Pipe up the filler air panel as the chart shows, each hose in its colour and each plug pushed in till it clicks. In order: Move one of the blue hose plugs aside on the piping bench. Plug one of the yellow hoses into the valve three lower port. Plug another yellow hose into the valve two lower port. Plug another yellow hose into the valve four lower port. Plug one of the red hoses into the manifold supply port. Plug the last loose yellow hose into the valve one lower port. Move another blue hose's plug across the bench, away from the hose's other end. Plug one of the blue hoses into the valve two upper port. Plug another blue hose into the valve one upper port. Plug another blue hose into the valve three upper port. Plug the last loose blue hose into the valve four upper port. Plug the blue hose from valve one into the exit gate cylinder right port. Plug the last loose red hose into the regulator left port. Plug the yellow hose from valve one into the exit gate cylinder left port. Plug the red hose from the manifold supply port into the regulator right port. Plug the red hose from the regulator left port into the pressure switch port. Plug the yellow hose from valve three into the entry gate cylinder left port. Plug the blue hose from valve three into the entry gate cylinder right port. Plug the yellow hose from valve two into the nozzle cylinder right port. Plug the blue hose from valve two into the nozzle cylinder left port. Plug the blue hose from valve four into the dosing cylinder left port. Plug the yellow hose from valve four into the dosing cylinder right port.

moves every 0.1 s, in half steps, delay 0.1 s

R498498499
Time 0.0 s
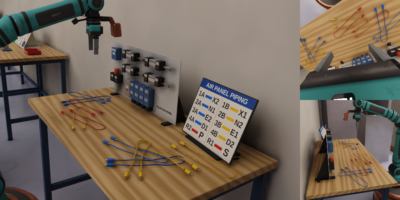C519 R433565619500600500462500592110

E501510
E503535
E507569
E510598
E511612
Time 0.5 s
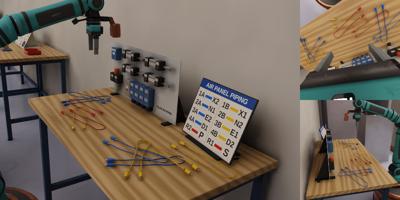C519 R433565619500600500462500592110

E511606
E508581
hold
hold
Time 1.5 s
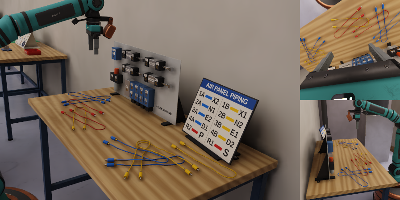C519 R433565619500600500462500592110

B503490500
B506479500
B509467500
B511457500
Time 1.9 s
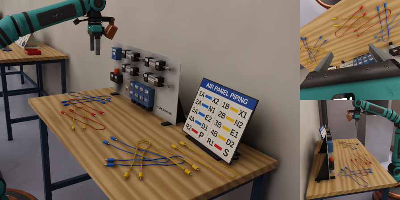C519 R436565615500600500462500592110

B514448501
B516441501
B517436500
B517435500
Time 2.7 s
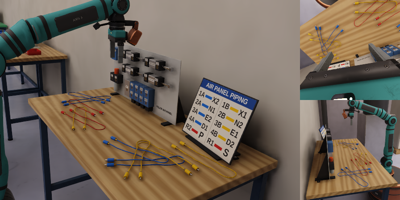C519 R467565575500600500462500592110

B511461500
R497498501 B508471500
B505483500
hold
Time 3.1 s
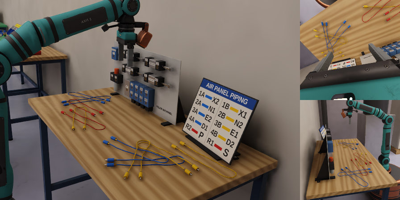C519 R477565562500600500462500592110

hold
hold
hold
hold
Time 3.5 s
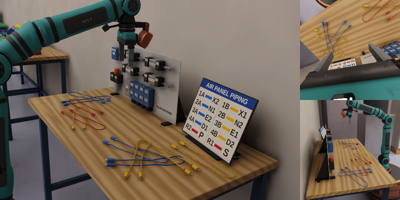C519 R477565562500600500462500592110

R497514486498502504460
R495532470496506509460
R494560446494510515460
R494580429494514521460
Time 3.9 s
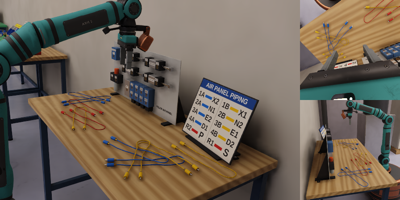C519 R477568559496600498464500593068

R494598414492516527468
R494604409492518529500
R492608407491518529500
R492608406492518529500
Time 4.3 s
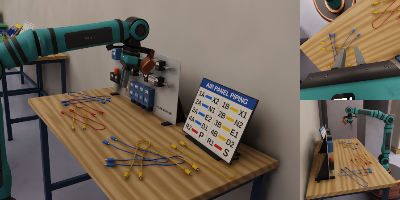C519 R476587543479598495474499597027

R493610407493518529500
R494610408493518529500
R493610407494516529500
R492608410496516528500
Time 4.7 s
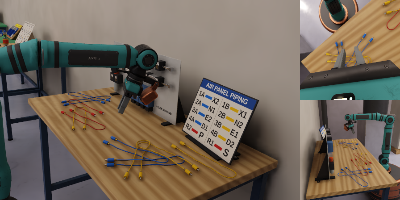C519 R475608526460592495486499599027

R494608425497514524500
R494606443496510518500
R497590466497506512500
R497566484
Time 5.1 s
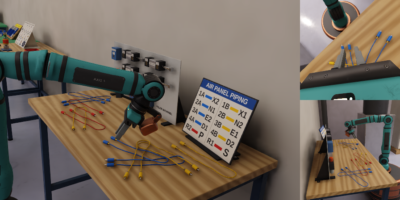C519 R474628513447585497494499600027

R498536494
hold
hold
hold
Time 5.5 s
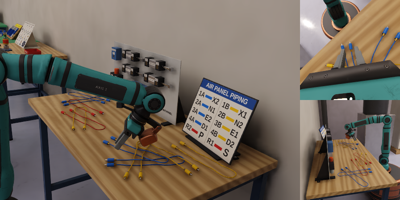C519 R474635512445584497495500600027

hold
hold
hold
R498496500
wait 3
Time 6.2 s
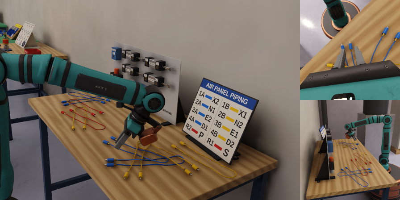C519 R474635512446584497495500600027

R488518499500502500497
R478540499500504500500
R472560499500506500500
R474564499
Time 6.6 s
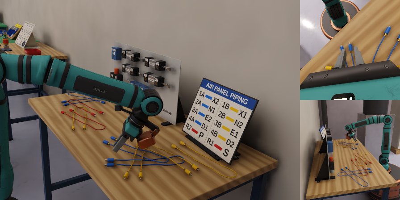C519 R472640511445584498496500600024

R480558499
R486544500
R494522498
R498508498
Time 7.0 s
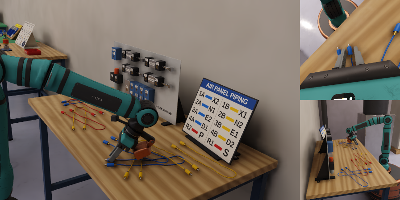C519 R468650511445584499498500600024

hold
R498498500
R498498500500500500475
hold
hold
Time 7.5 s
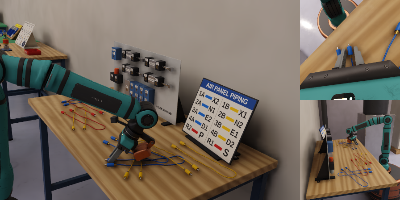C519 R469651511445584499498500600024

hold
hold
hold
hold
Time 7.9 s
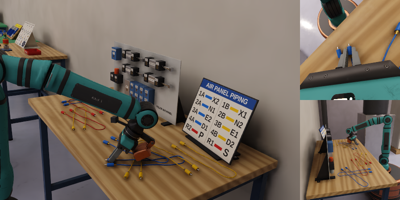C519 R469651511445584499498500600012

hold
R504490496500488498508
R512480492500476498500
R523468487500458500500
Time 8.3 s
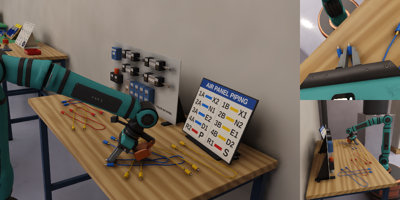C519 R469650511446584497494500600013

R530462483500448500500
R533458481500440500500
R534458480500438500500
R538462478498438499500
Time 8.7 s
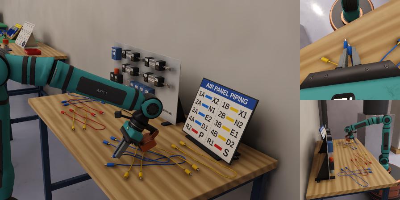C519 R475643508450584479461499592013

R543470474497438501500
R556480471497440501500
R564492466499440502500
R572500463500442500500
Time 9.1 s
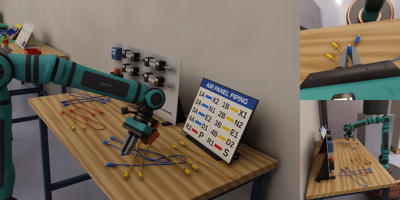C519 R482638504460584463432500573013

R572504463499444499500
R574506463499444498500
R574506464499444498500
R575506463497444499500
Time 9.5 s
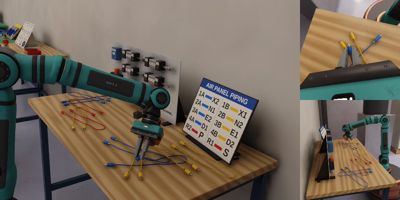C519 R498639496477583450408499540013

R576506463497446499500
R575506462498444499500
R574506463500444498500
R571506465500446498500
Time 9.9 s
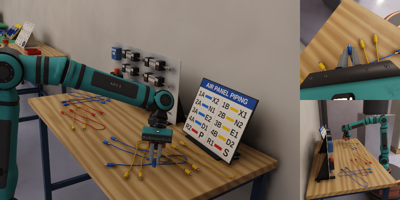C519 R512641489496583444400499505013

R568508466500450498500
R554520472500460498500
R540530480498470498500
R521538488498482498500
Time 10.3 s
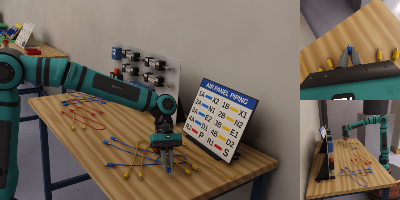C519 R524644483513583445403499476013

R507538496501492498500
R498526499
R497510501
hold
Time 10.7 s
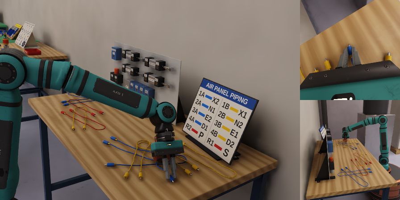C519 R526650482517582446404500470013

hold
R498498499500500500515
hold
hold
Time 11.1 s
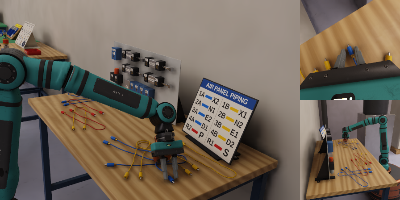C519 R526650482517582446404500470027

hold
R497494501
R497484501
R497474501
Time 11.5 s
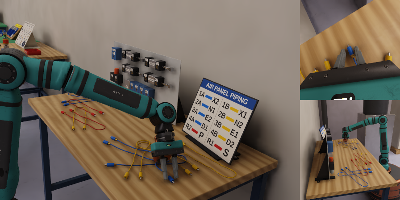C519 R526650482517582446404500470028

R498462499
R498456499
R498466499
R498484499
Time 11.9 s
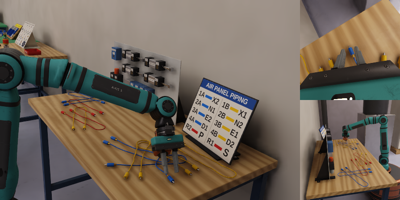C519 R526643482517582446404500470028

hold
hold
R496480501
R489464503500504500500
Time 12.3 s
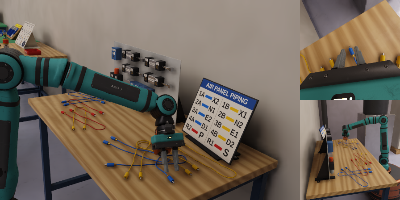C519 R526642482517582446404500470028

R473452506500510500500
R453454511500518500500
R429460517500528500500
R412466521502536500500
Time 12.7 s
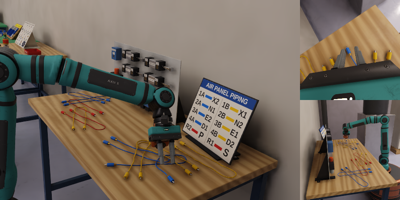C519 R521635484513582445403500478028

R399472525502542500500
R392472525502544500500
R396474523502542500500
R406480520502538500500
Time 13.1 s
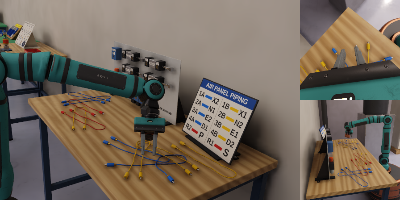C519 R505630488500583444400500500028

R421502517502532502500
R435526516502526502500
R459540509502516502500
R478540505502508500500
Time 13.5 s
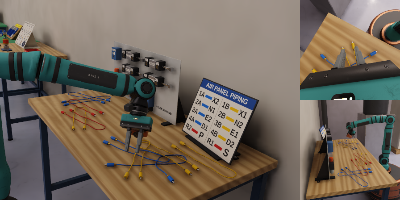C519 R489631491488584447403500523028

R494526501
R498512500500502500500
hold
hold
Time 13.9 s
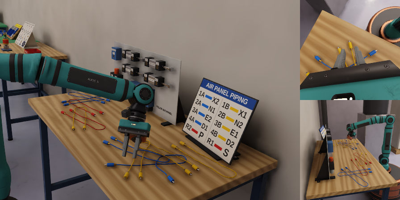C519 R487636492487584447403500525028

hold
R495516489500496500500
R492536477500494500500
R490556469500492500500
R491560471500494500500
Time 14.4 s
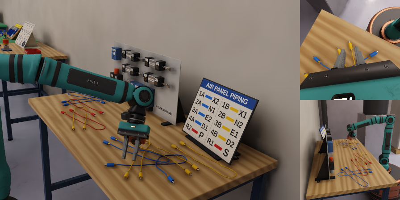C519 R487638491487584447403500524028

R493554479
R496542489500498500500
R497524495
hold
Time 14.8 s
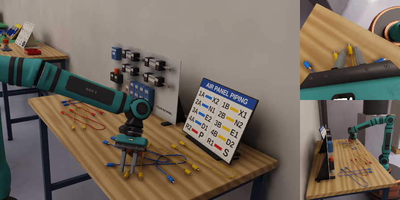C519 R486649486489584447402500521028

hold
hold
R498498500502500500472
hold
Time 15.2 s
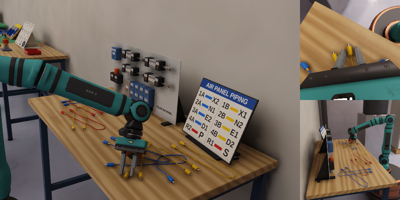C519 R486651486489584447402500520027

hold
hold
hold
hold
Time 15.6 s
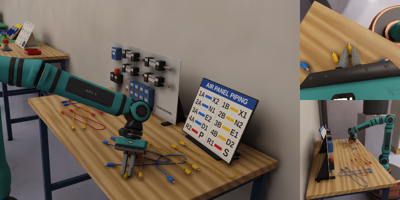C519 R486651486489584447402500520012

hold
R498478500
R498454500
R499426504500498498500
R498410513500494500500
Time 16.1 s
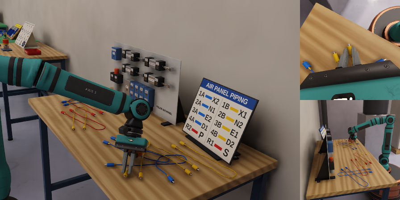C519 R486647486489584447402500520012

R497410533498484500500
R492420556498474500500
R489448581498464500500
R489474596500456500500
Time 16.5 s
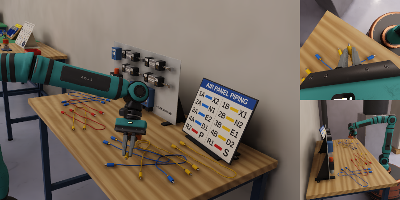C519 R485632491494584446401500511012

R489494605500452500500
R490500608502450500500
R489502609502450500500
R488502608502450500500
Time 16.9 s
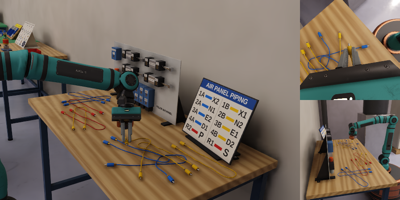C519 R484629510510583446402500482012

R487502608502452501500
R487502608502452501500
R489504609502450501500
R489504608503450499500
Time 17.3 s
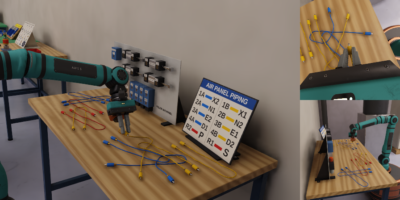C519 R482629528524584451410500456012

R490504608503450499500
R490502608501450498500
R488502608500450500500
R490502609501450501500
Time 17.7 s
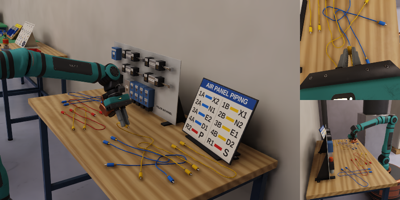C519 R480630551540584462432500427012

R489504608501450502500
R489504609503450501500
R488502608502450499500
R488502607502448499500
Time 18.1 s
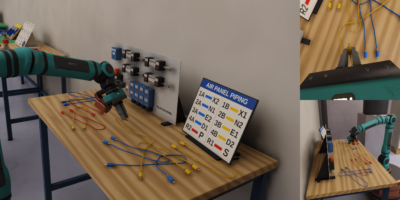C519 R478630571549584476458499409012

R489502609502448499500
R489504609502450501500
R490502608502450502500
R490502608502450500500
